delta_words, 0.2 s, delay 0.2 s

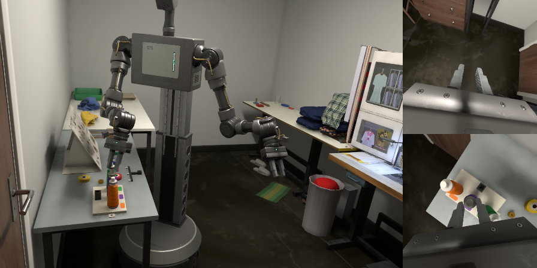R -335 587 1228, -16 92 -36, -91 0 41, 28. L 396 565 1243, 23 77 -60, -93 0 -36, 28. Base. Camera 750, 3 31 95, 100 -9 0

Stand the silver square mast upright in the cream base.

R left 18 up 14 away 81 tipaway 2 cw 2 L away 1 B500500500
